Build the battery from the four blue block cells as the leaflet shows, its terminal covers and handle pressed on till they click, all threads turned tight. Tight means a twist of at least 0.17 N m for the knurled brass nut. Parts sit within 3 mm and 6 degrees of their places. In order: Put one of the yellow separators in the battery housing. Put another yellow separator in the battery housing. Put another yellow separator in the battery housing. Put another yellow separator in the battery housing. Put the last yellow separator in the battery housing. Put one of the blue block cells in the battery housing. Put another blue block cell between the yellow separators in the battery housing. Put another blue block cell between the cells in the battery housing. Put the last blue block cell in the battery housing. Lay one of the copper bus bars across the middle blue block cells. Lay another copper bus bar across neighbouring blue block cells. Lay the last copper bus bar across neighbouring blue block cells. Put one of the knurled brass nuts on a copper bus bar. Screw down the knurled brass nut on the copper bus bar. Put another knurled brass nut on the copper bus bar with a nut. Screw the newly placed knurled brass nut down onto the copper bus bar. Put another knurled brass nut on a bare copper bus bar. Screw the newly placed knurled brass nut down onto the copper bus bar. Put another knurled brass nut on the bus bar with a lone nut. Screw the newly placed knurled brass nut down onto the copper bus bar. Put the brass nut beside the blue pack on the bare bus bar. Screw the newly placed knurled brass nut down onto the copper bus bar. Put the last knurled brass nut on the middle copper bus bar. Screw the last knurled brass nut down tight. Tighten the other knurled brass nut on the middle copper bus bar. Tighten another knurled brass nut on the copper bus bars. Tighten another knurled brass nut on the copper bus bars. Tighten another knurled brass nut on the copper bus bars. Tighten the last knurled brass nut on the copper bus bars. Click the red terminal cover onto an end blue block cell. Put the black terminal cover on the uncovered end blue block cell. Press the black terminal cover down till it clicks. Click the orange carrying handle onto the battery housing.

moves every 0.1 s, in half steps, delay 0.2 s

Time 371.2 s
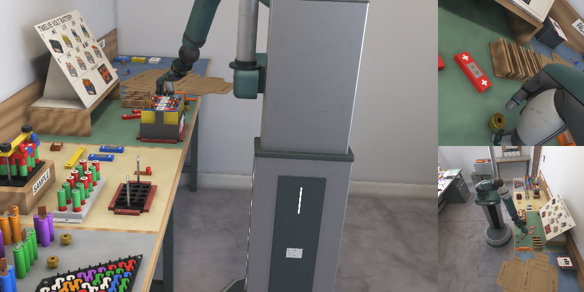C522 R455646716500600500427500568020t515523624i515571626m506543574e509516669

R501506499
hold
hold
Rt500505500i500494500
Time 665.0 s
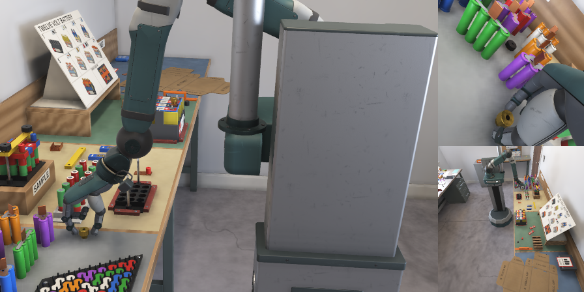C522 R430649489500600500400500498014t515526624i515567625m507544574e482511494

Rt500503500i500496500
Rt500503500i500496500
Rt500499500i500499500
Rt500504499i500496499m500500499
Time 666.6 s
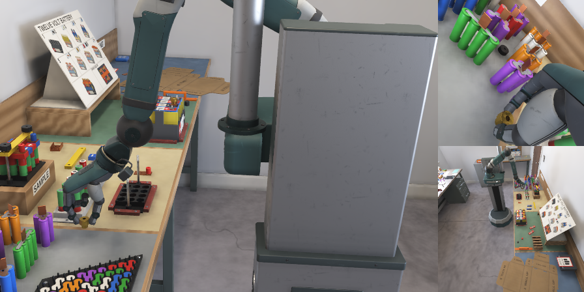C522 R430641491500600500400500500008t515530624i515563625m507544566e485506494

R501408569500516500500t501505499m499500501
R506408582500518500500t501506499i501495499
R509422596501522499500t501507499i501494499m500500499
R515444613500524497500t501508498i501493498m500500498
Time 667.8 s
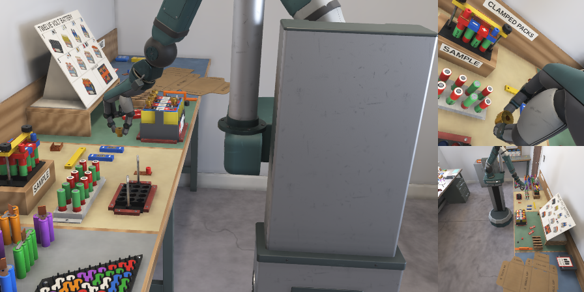C522 R442611551500600500412500547008t515531624i515562625m506545563e511484518

R572502608501528499500
R571502597501524499500
R564502578501520499500
R550502558503516500500
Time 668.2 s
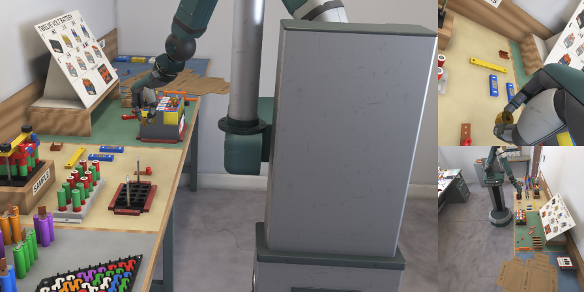C522 R456612573500600499423501564007t515531624i515562625m507545563e516485527

R533502538501510501500
R518502519t500506499i501494499
Rt500504499i500497499m500500501
Rm500499503
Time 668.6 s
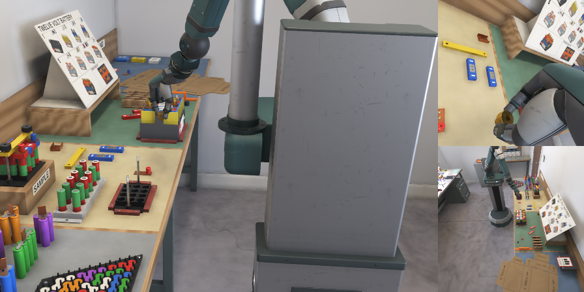C522 R464612584500600500430500571007t515531624i515562625m507545563e520485532

R501500501500500500500t501504499
Ri501496499m500500503 B503500500
B510500500
B521500500
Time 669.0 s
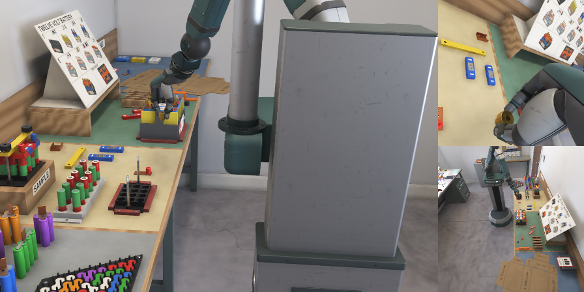C522 R464612584500600500430500571008t515531624i515563625m507544565e520485532

B533500501
B544500502
B553500502
B559500502
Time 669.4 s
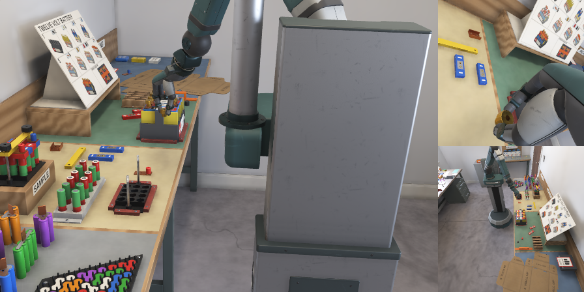C522 R465612594500600500430500571008t515531624i516563625m507544566e521485540

B564500502
B567500503
B568500503
B568500503
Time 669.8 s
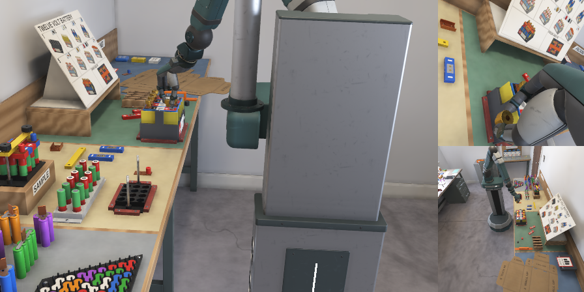C522 R466612619500600500430500571008t515531624i516563625m507544566e522485564

B564500502
B559500502
B553500502
B544500502
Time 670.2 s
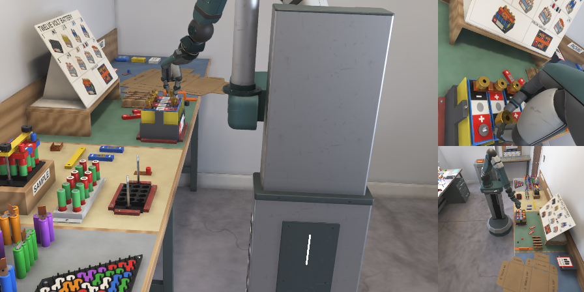C522 R466612647500600500429500571008t515531624i516563625m507544566e523485592

B534500501
B523500501
B512500500
hold
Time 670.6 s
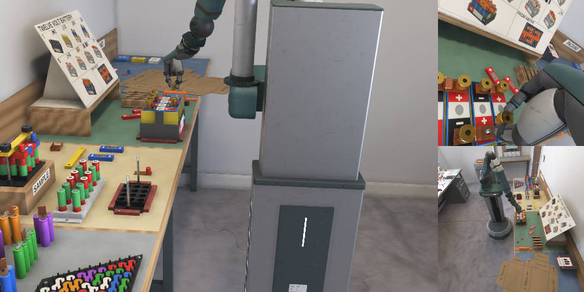C522 R467612662500600500429500570008t515531624i516563625m507544566e523485611

hold
R501498499
hold
hold
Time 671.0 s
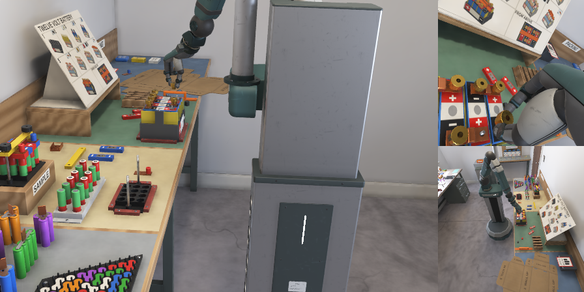C522 R467612665500600500429500570008t515531624i516563625m507544566e523485614

hold
hold
R505514491500498500500
R507526484
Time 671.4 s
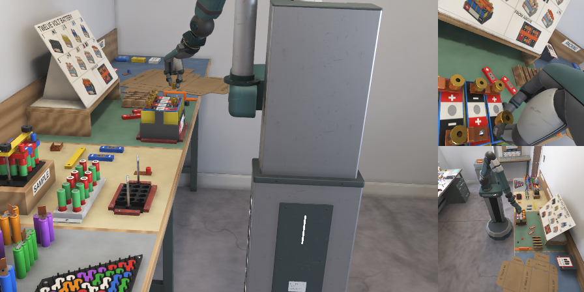C522 R467612665500600500429500570008t515531624i516563625m507544566e523485614

R505522486501498501500
hold
hold
hold
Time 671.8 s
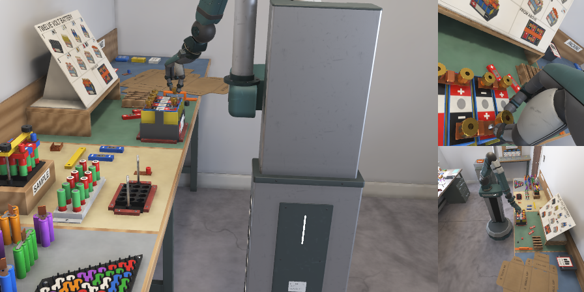C522 R468616663500600501428499569008t515531624i516563625m507544566e522486615

R500508500
R500518500
R501520499501498499500
R500516500
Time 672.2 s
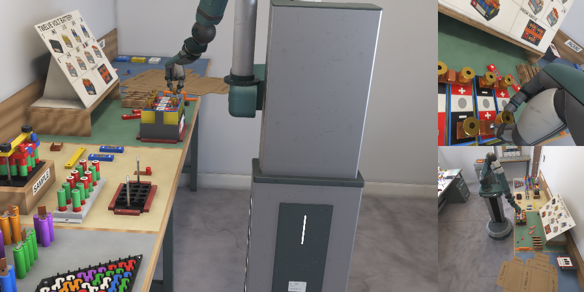C522 R468616663500600501428499569008t515531624i516563625m507544566e522487615

R501514499
R500510500
R500506500
hold
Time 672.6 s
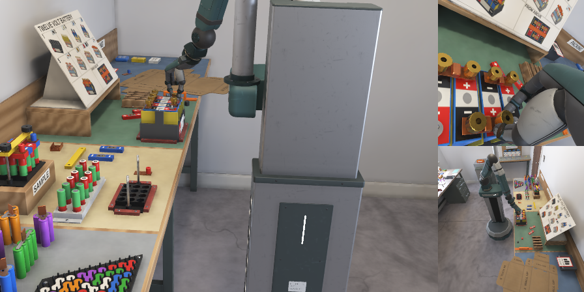C522 R468621662500600501427499569008t515531624i516563625m507544566e520489617

Rt502505499i500495499
Rt502506499i500494499m500500499
Rt501510497i502490497m500500501
Rt500500499i501501499m500500502
Rt499495500i500505500m500500503
Rt496495500i504504500m500500503
Rt491499500i509501500m500500503
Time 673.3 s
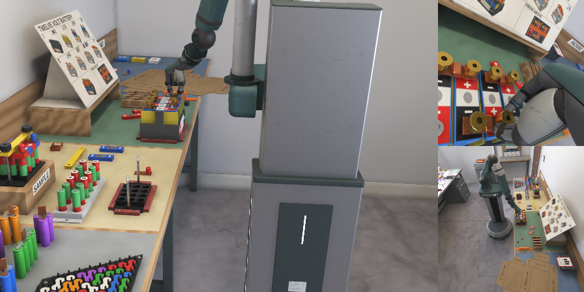C522 R468621663500600502427499569008t515531624i516563625m507544567e519489618

Rt487504500i513496500
Rt487507500i511494500m500500502
Rt494508500i505493500
Rt503510500i498491499
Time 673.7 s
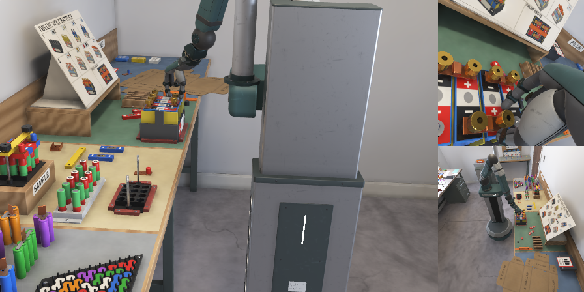C522 R468621662500600501427499569012t507528624i525565625m507544571e519490618

Rt509511499i494488497m500500501
Rt511507500i494491498
Rt510506499
Ri495494497
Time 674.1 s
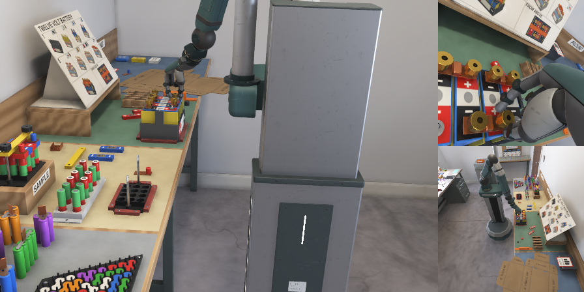C522 R468621662500600501427499569000t502537624i528556624m507544572e519489618

Rt510507498i495494497m500501501
Rt511508497i495494496
Rt512508497i495493496
Rt512509497i495492497
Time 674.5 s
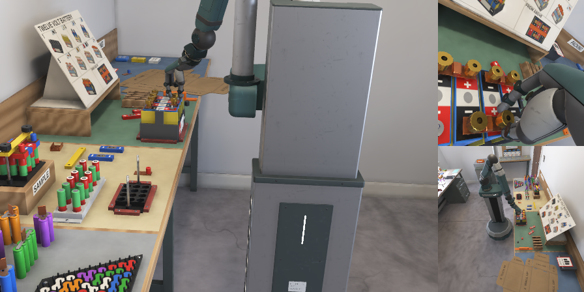C522 R468621662500600502427499569002t505535624i525558625m507544573e519489618

Rt511510497i495491497
Rt510511496
Rt505499500i497501500
Rt503497500i499503500
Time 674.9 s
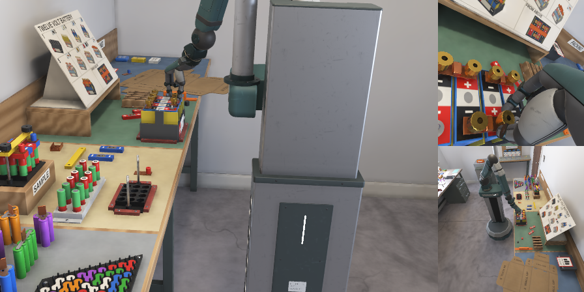C522 R468621662500600502427499569007t512532624i518562625m507545573e519490618

Rt502495500i499506500
Rt499496500i501504500
Rt492499500i506502500
Rt487503500i512497500
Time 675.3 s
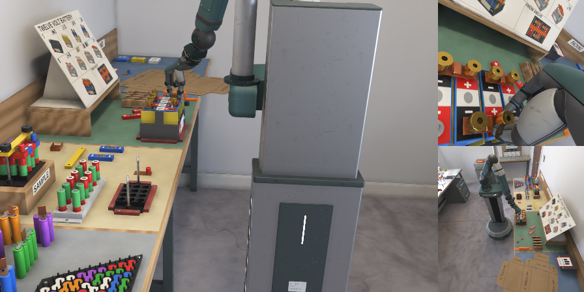C522 R468621662500600502427499569012t517528624i515565625m507545574e519490618

Rt485507500i513494500
Rt491508500i509493500
Rt499509499i501491499
Rt506511498i495489497
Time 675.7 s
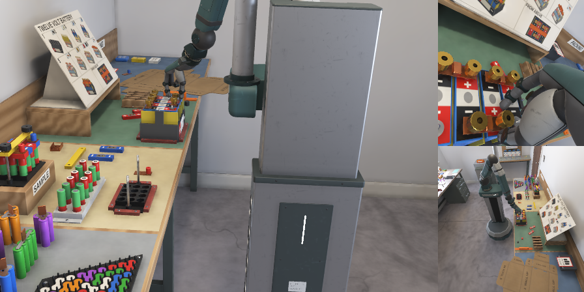C522 R468621662500600501427499569011t504529624i527564625m507545574e519489618

Rt509511498i493488496
Rt510507500i496493498
Ri496494498
Rt510507498i495494497
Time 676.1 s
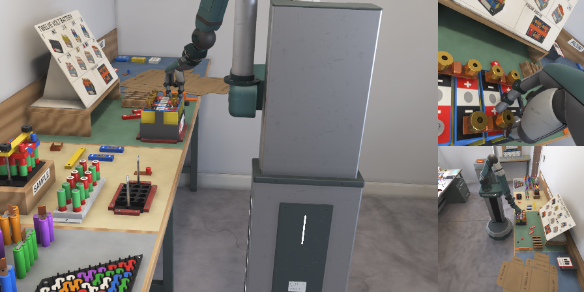C522 R468621662500600501427499569000t503537624i527556625m507545574e519490618

R500500500t511507498i495494497
Rt512507497i495493497
Rt512509497i495492497
Rt512510496i495492496
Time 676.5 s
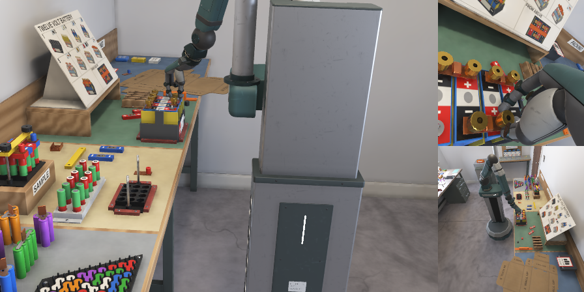C522 R468621662500600502427499569003t506534624i524559625m507545574e519489618

Ri496491496
Rt509512496
Rt503498500i497502500
Rt502495500i498505500
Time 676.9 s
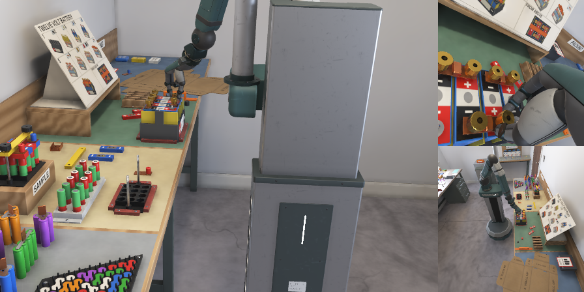C522 R468621663500600502427499569007t514531624i517562625m507545574e519490618

Rt500495500i499505500
Rt495497500i504503500
Rt489501500i510499500
Rt486506500i514495500
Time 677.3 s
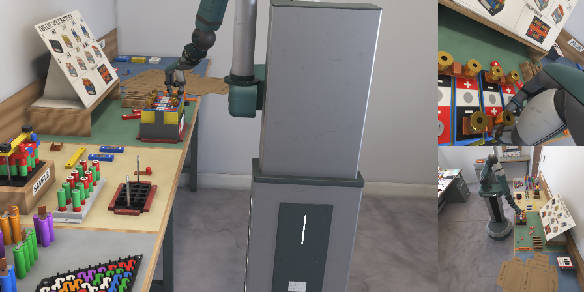C522 R468621663500600502427499569014t516527624i515567625m507545574e519489618

Rt488507500i512493500
Rt495509500i504492500
Rt504510499i497490498
Rt509512499i493488497
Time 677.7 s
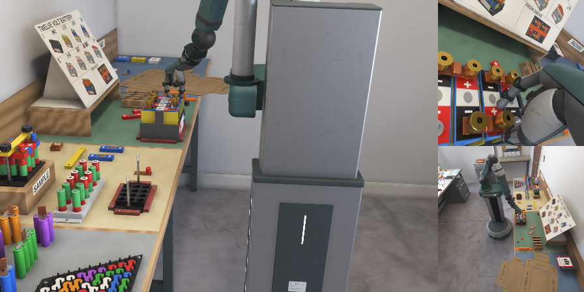C522 R468621663500600502427499569006t501532624i530561625m507545574e519489618

Rt511507499i495492497
Ri496494498
Rt510506498i496494497
Rt510507498i495494497
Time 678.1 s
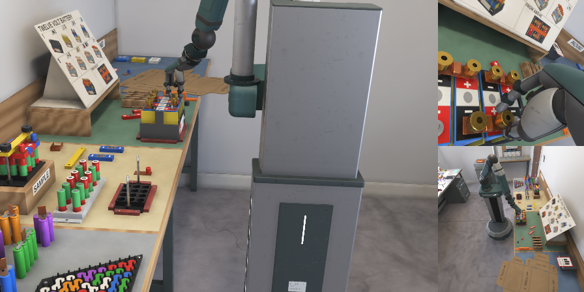C522 R468621663500600502427499569000t503536624i527556625m507545574e519489618

Rt511507498i494493497
Rt511508497i494493497
Rt512509497i495492497
Rt511511496i496491496
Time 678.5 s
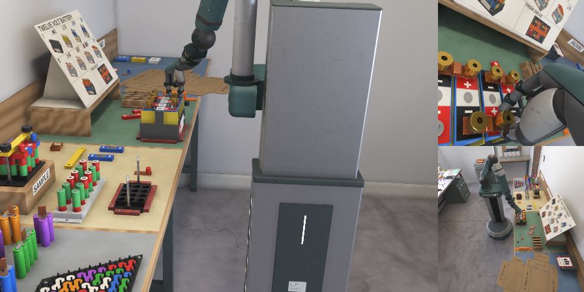C522 R468621662500600502427499569004t507533624i522560625m507545574e519490618

hold
Rt504499500i497502500
Rt503497500i499504500
Rt502495500i499505500
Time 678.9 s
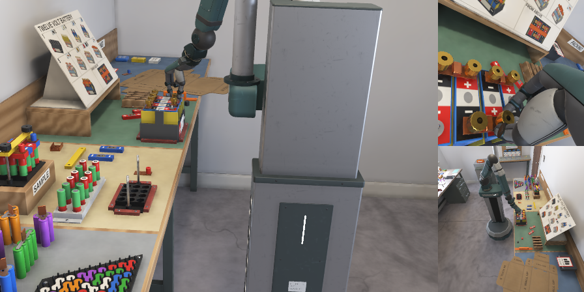C522 R468621663500600502427499569007t514531624i516562625m507545574e519490618

Rt498496500i502504500
Rt491499500i507501500
Rt486504500i513497500
Rt486507500i513493500
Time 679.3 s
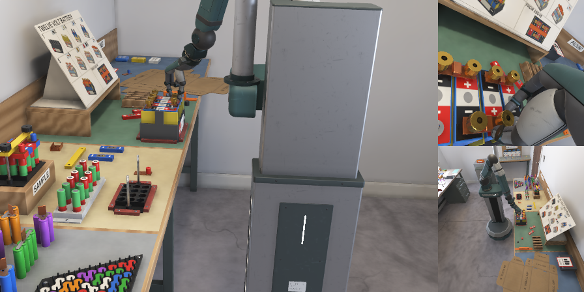C522 R468621663500600502427499569015t515527624i517567625m507545574e519489618

Rt492508500i507492500
Rt501510499i500491498
Rt508512498i495489497
Rt510511498i494489497
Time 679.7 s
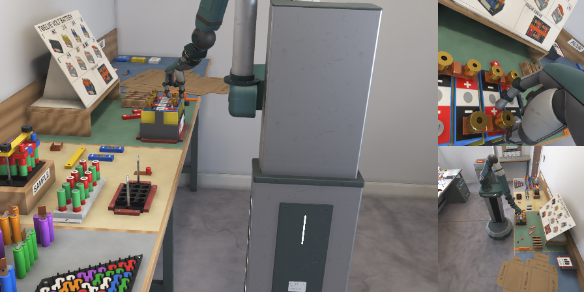C522 R468621663500600502427499569004t500533624i530560625m507545574e519489618

Rt510506499i495493498
hold
Rt510506498i495494497
Rt511507498i495494497
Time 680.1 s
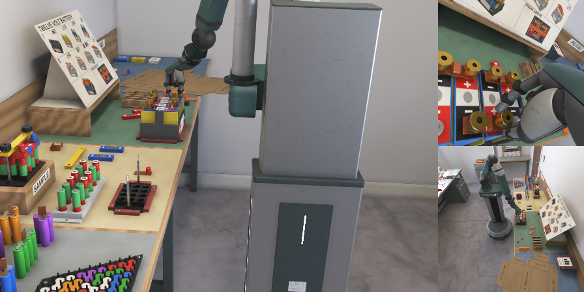C522 R468621663500600502427499569000t504536624i527557625m507545574e519489618

Rt512508498i494494497
Rt512509497i494493497
Rt512510497i495492497
Rt510511496i496490496
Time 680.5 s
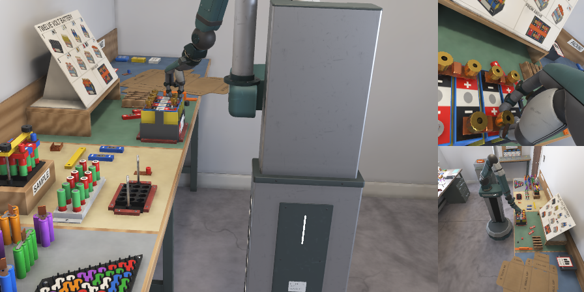C522 R468621662500600502427499569004t507533624i523559625m507545574e519490618

Rt508512496
Rt503498500i498503500
Rt501495500i499506500
Rt499495500i500505500
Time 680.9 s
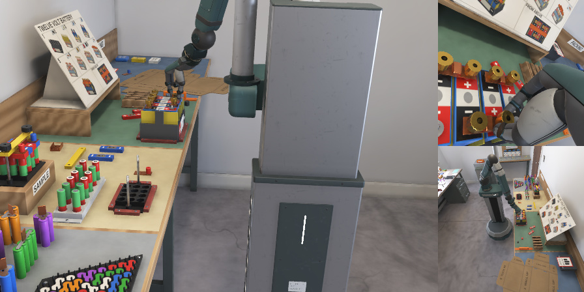C522 R468621663500600502427499569008t516531624i515562625m507545574e519490618

Rt494497500i505503500
Rt488502500i511498500
Rt486506500i514494500
Rt489508500i510492500
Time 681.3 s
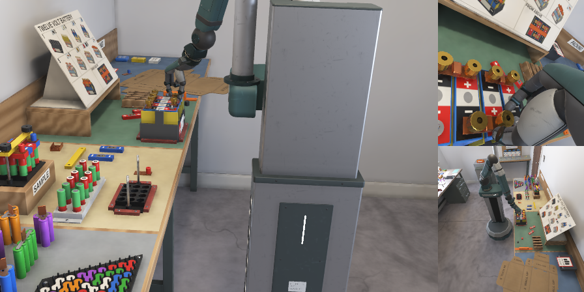C522 R468621663500600502427499569015t512526624i518567625m507545574e519489618

Rt497509499i503492499
Rt505511499i496490498
Rt510512498i494489497
Rt510507500i495493498
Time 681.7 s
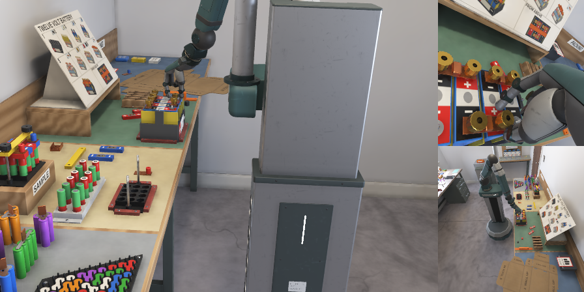C522 R468621663500600502427499569003t500534624i530559625m507545574e519489618

Rt510506499
Ri495493497
Rt511507498i495493497
Rt511508497i494493496
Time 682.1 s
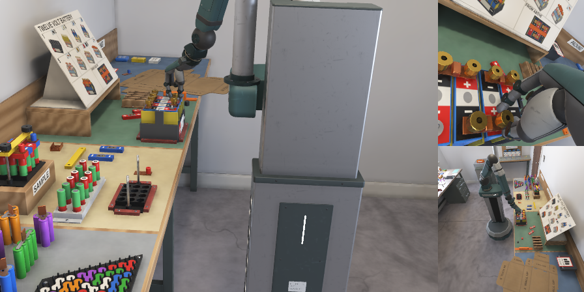C522 R468621663500600502427499569001t504536624i526557625m507545574e519489618

Rt512509497
Rt512510496i495492496
Rt511511496i496491497
hold
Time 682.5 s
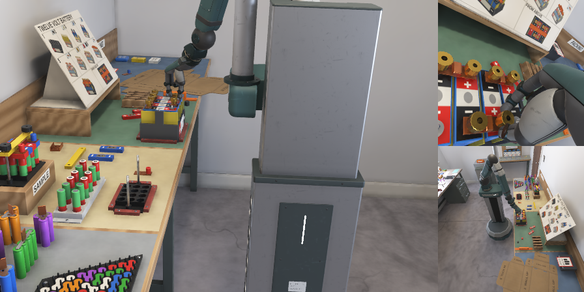C522 R468621662500600502427499569005t508533624i521560625m507545574e519490618

Rt504499500i498502500
Rt502496500i499504500
Rt501495500i499505500
Rt497497500i503503500
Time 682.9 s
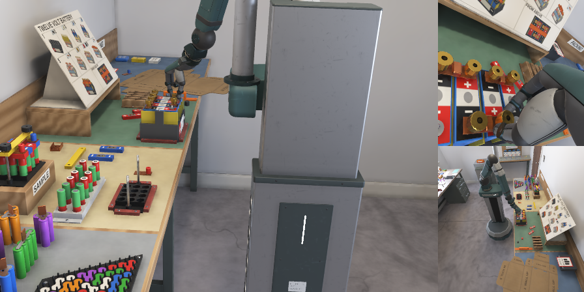C522 R468621662500600502427499569009t516530624i515564625m507545574e519490618

Rt490500500i509500500
Rt485504500i513496500
Rt486507500i512493500
Rt494508500i506493500
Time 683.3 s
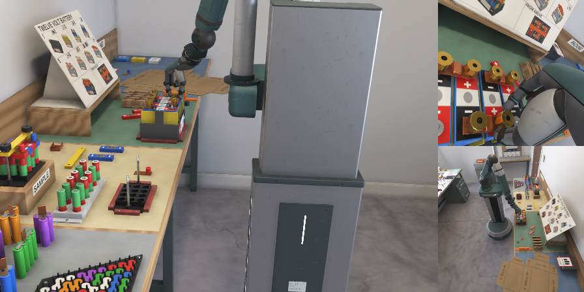C522 R468621663500600502427499569014t510527624i522566625m507545574e519489618

Rt503510499i499491498
Rt509512499i494489497
Rt511508499
Ri496493498
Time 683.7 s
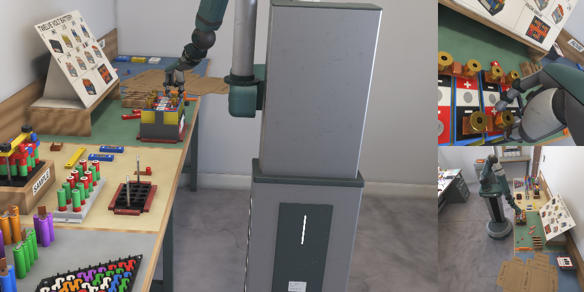C522 R468621663500600501427499569000t502536624i529557624m507545574e519489618

Ri495494498
Rt510507498i495494497
Rt511507498i494493497
Rt512508497i495493497
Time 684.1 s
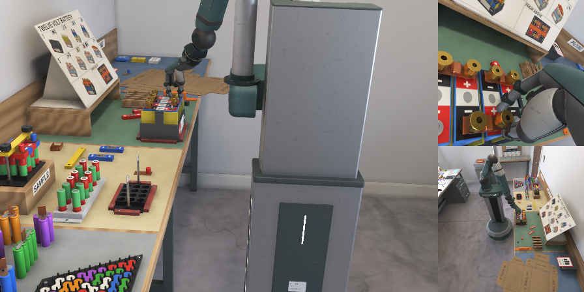C522 R468621663500600502427499569001t504536624i526558625m507545574e519489618

Rt512509497i495492497
Rt511510496i495491496
Rt510511496
Rt505500500i497502500
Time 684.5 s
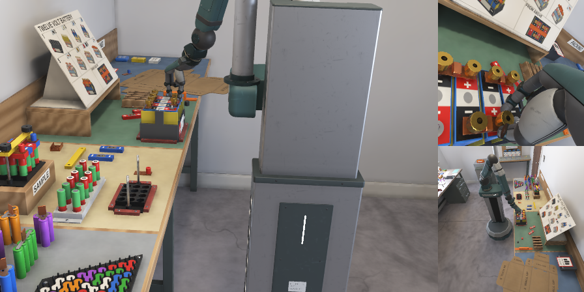C522 R468621663500600502427499569006t510532624i520561625m507545574e519489618

Rt503497500i499504500
Rt502495500i499505500
Rt499496500i501504500
Rt492499500i506502500
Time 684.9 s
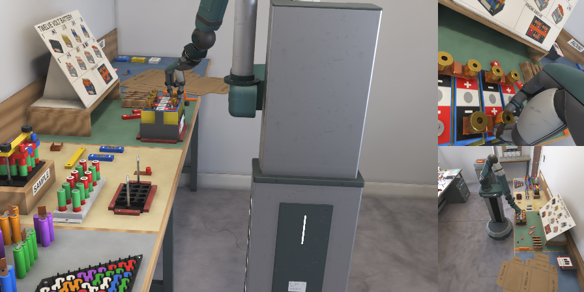C522 R468621662500600502427499569011t516529624i515565625m507545574e519489618

Rt487503500i512497500
Rt485507500i513494500
Rt491508500i509493500
Rt499509499i501492499
